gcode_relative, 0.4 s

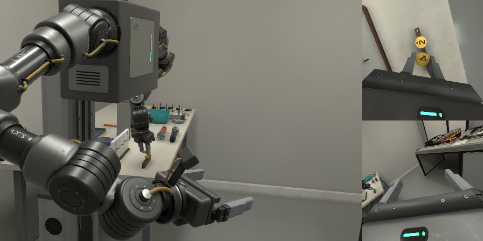R 444 -436 1145, 53 84 -11, 83 -54 -14, 110. L -36 561 871, 2 40 -92, 91 -39 -15, 34. Camera 506 -1071 1409, -22 95 -22, 97 23 5

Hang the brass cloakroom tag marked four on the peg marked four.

T1 G91 G1 X0.1 Y0.1 Z0.0
T2 G91 G1 X-18.4 Y33.9 Z23.1 A-3.9 B14.7 C-3.0 S26.0
